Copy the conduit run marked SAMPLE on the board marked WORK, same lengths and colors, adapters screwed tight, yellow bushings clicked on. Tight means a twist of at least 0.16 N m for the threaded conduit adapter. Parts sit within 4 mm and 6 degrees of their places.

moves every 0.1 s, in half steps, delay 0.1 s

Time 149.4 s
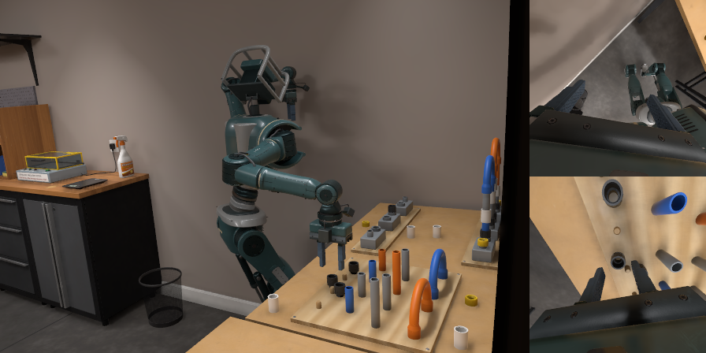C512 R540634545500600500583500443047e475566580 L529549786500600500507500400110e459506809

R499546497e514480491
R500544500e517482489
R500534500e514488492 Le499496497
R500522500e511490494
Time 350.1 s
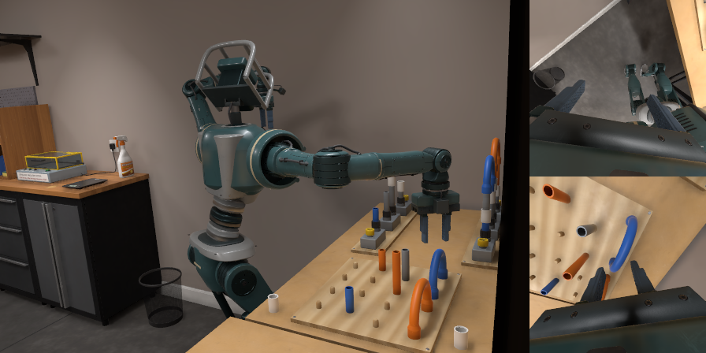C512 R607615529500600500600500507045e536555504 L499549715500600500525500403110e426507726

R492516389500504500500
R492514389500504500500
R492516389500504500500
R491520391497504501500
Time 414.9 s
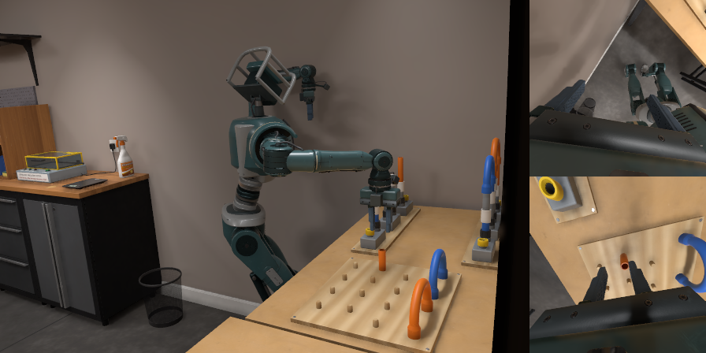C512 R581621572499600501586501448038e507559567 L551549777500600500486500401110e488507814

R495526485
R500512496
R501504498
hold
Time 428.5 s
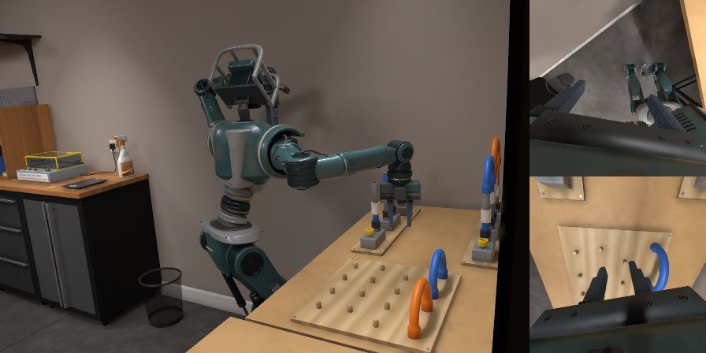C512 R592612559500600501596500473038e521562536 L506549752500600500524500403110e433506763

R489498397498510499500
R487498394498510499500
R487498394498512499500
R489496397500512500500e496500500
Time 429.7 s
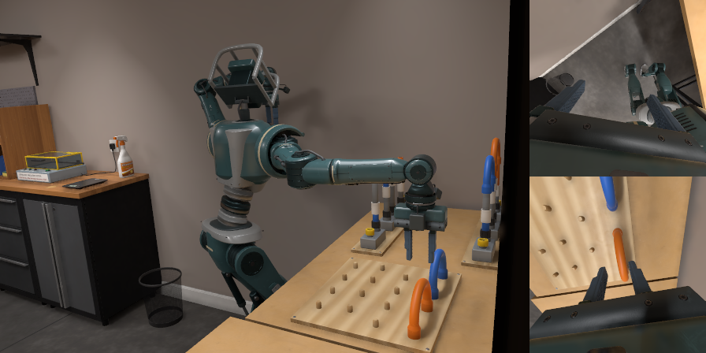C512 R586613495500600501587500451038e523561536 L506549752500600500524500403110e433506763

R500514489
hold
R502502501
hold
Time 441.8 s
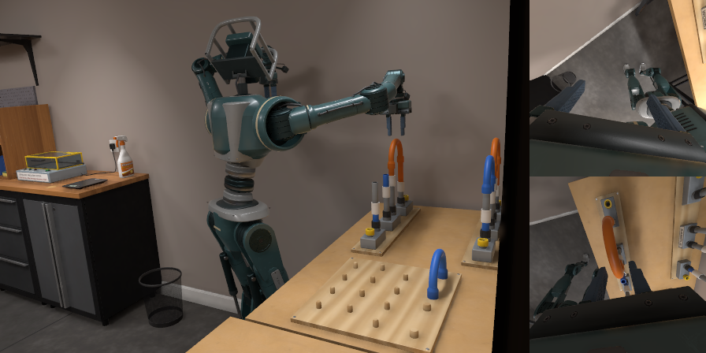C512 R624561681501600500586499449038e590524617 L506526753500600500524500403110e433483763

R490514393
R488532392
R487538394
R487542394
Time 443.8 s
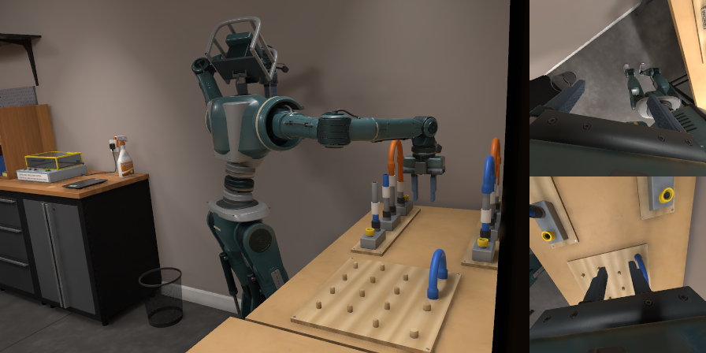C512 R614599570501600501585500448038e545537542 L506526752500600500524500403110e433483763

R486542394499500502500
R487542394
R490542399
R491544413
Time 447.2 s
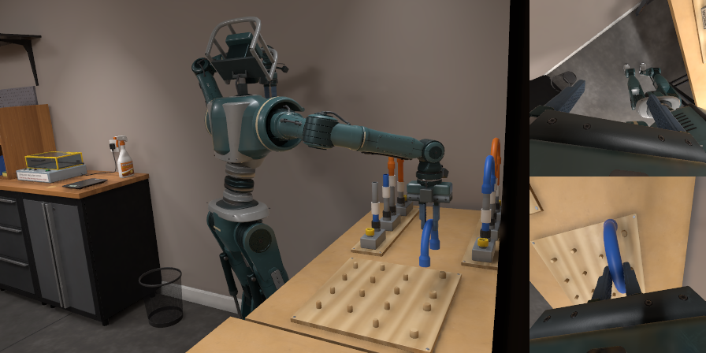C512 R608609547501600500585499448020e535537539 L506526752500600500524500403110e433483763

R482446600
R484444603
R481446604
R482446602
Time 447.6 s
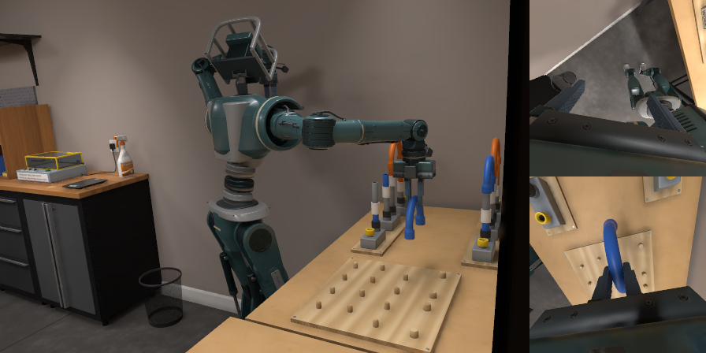C512 R604597568501600500585499448020e534537538 L506526752500600500524500403110e433483763

R482446602
R482444602
R482446602
R482446600
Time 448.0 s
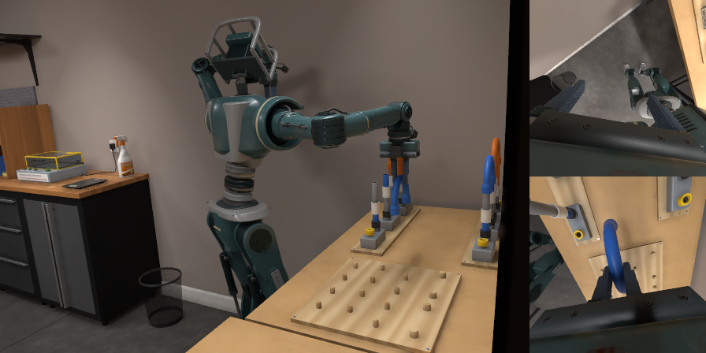C512 R600585589500600500585499448020e541536540 L506526752500600500524500403110e433483763

R482446600
R482448602
R481450604
R480456606
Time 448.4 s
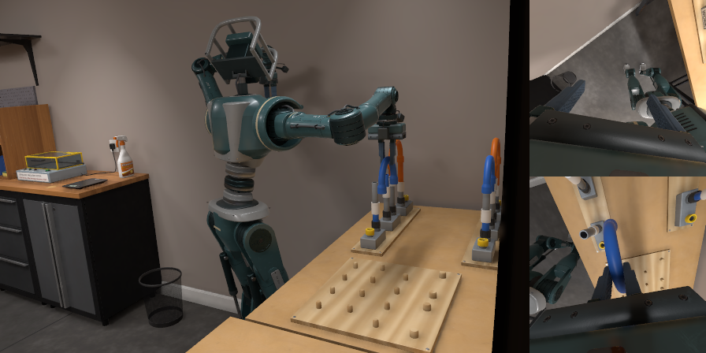C512 R596574610500600500585500448020e554536547 L506526752500600500524500403110e433483763

R479460608501498498500e575482566
R479468610e573476571
R481474610e569472581
R482488602e561480582
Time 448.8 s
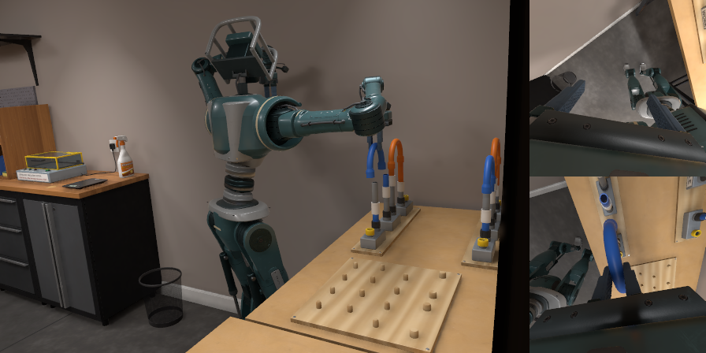C512 R591566633501600499586499449020e571533561 L506526752500600500524500403110e433483763

R485498589502500501500
R488510560
R494516532
R498514510
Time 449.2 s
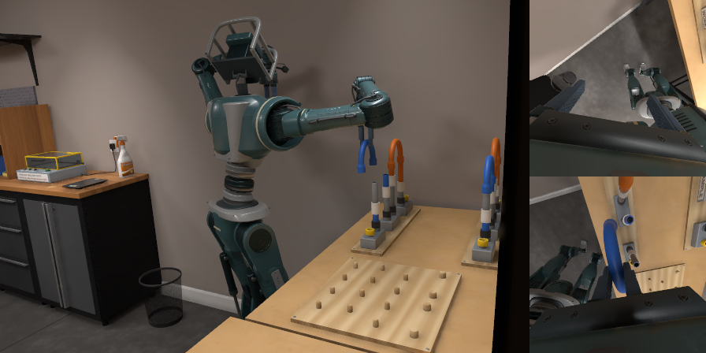C512 R588567649500600500586499449020e581530576 L506526753500600500524500403110e433483763

hold
R500502500
hold
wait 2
R515502489
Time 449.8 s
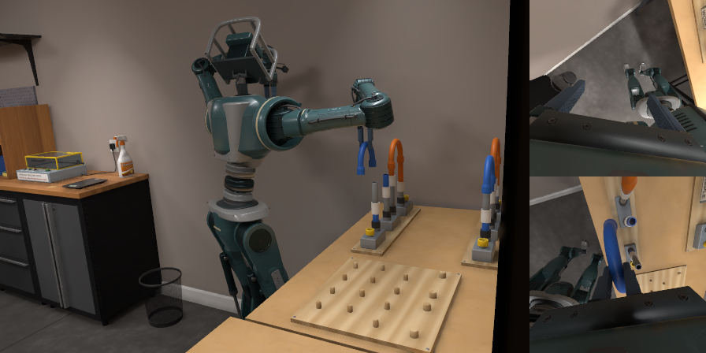C512 R588568650501600500586500449020e581530577 L506526753500600500524500403110e433483763

R530506479
R539512472
R541518471
R535520475
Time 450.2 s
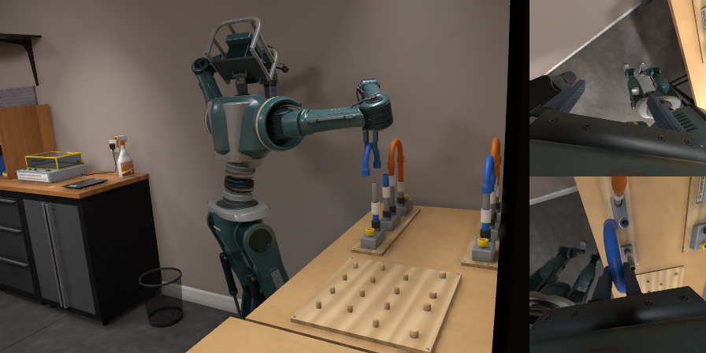C512 R593569646500600500586500449020e580532574 L506526752500600500524500403110e433483763

R524518483
R512514492
R505512498
R500516500
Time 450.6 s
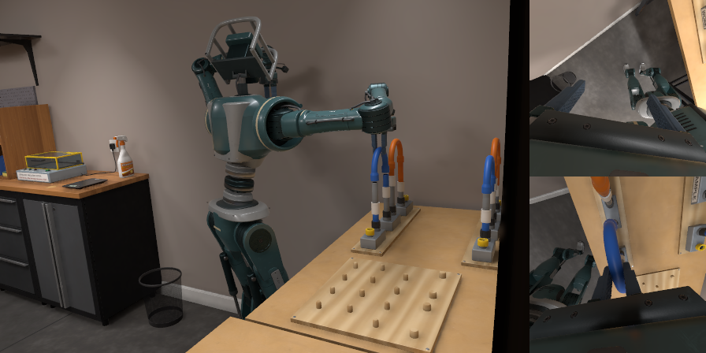C512 R598573643500600500586500449020e579533571 L506526752500600500524500403110e433483763

R500520500
R500514500
R500506500500498500500
hold
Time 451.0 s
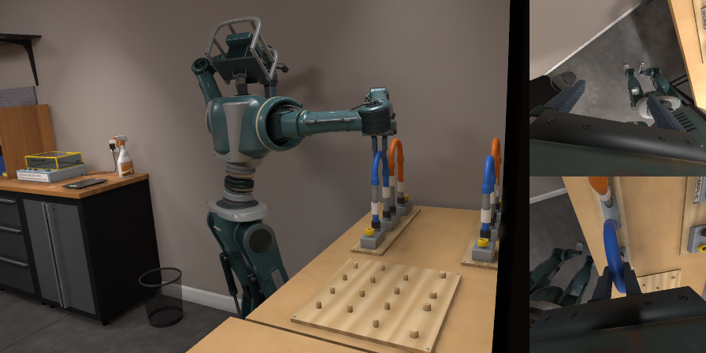C512 R599577643500600500586500449020e578534571 L506526752500600500524500403110e433483763

hold
R500510500
R500518500
R500520500
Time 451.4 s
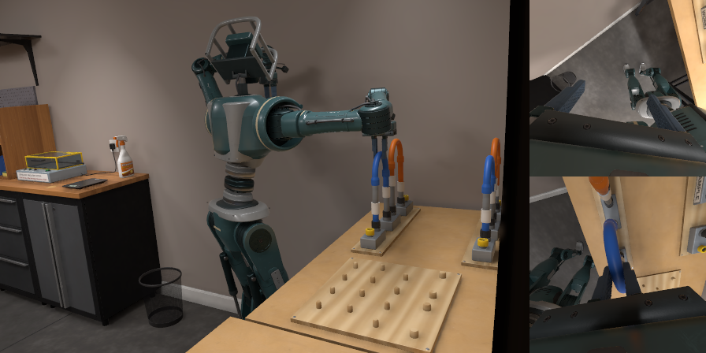C512 R599577643501600500586500449020e578535571 L506526752500600500524500403110e433483763

R500512500
R500508500
hold
hold
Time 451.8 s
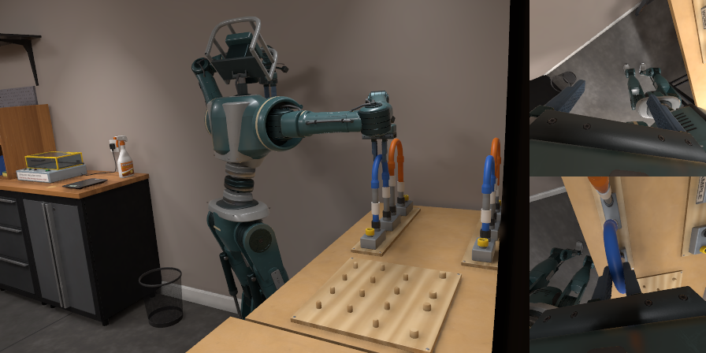C512 R598580643500600500586500449020e578535571 L506526753500600500524500403110e433483763

R502500501
hold
hold
R498500499
hold
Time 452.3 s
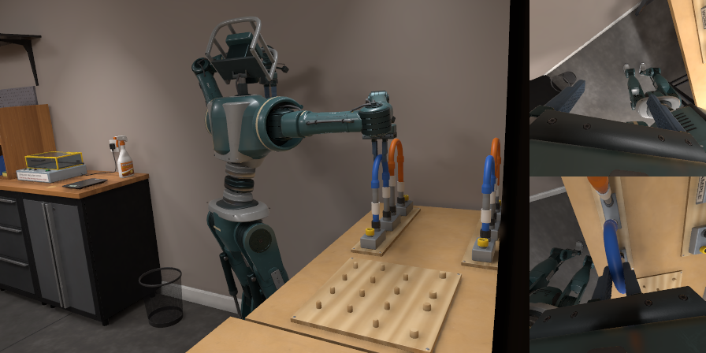C512 R599580643500600500586500449020e578535571 L506526752500600500524500403110e433483763

R500502500500500500530
hold
hold
hold
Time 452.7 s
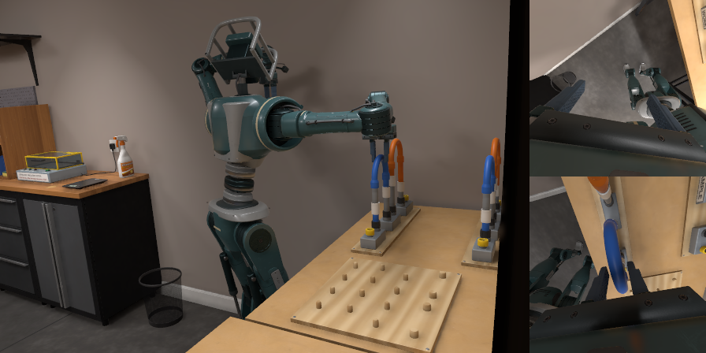C512 R599580643500600500586500449038e578535571 L506526752500600500524500403110e433483763

hold
hold
R501492498
R501474498
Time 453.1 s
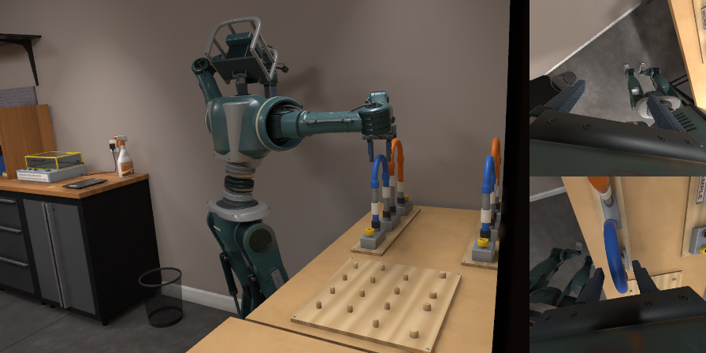C512 R599580643500600500586500449050e578535571 L506526752500600500524500403110e433483763

R493454502
R473436513
R453432522
R436440531
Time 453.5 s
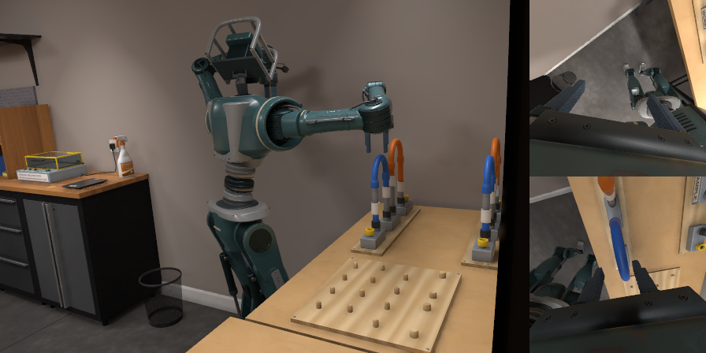C512 R595569644501600500586500449050e579533572 L506526752500600500524500403110e433483763

R427452534
R427464534
R438478527
R458494520501502503500e506484517
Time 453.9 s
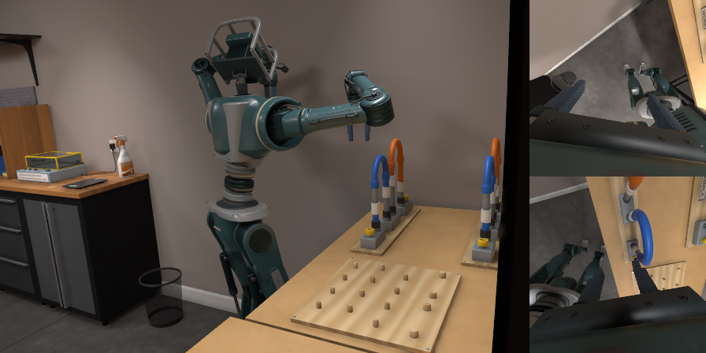C512 R580560651501600500586499450050e582528578 L506526753500600500524500403110e433483763

R477506510
R490508505
hold
hold
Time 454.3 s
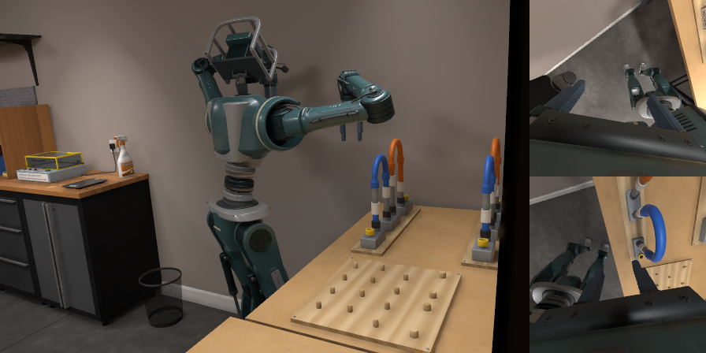C512 R576560653500600500586500449050e583526581 L506526752500600500524500403110e433483763

R500500500
hold
hold
hold
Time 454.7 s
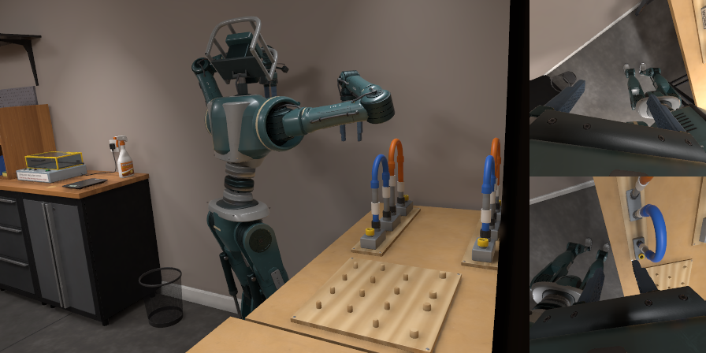C512 R576560653500600500586500449050e583527581 L506526752500600500524500403110e433483763

hold
hold
hold
hold
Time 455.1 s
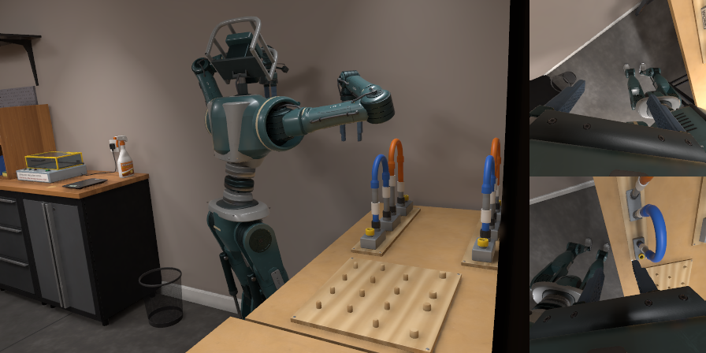C512 R576560653500600500586500449050e583527581 L506526752500600500524500403110e433483763

done
